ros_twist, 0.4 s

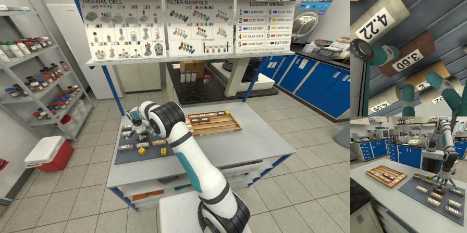R 644 322 933, 14 -1 -99, 99 0 14, 52, tips 0 -34 147, 113 -37 129, 20 28 146, -20 28 147, -113 -36 129. Base. Camera 24 174 1663, 72 -14 -68, -18 -98 0

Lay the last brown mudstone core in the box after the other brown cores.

twist: {linear: {x: 0.010, y: 0.000, z: -0.074}, angular: {x: 0.00, y: 0.00, z: 0.00}}
gripper: {position: 0.048}
thumb: {thumb_x: 0.000, thumb_y: 0.007, thumb_z: -0.002}
index: {index_x: -0.003, index_y: 0.000, index_z: 0.003}
middle: {middle_x: -0.001, middle_y: -0.003, middle_z: -0.001}
ring: {ring_x: 0.006, ring_y: -0.006, ring_z: -0.003}
little: {little_x: 0.000, little_y: 0.000, little_z: 0.000}
cmd_vel: {linear: {x: 0.000, y: 0.000}, angular: {z: 0.000}}
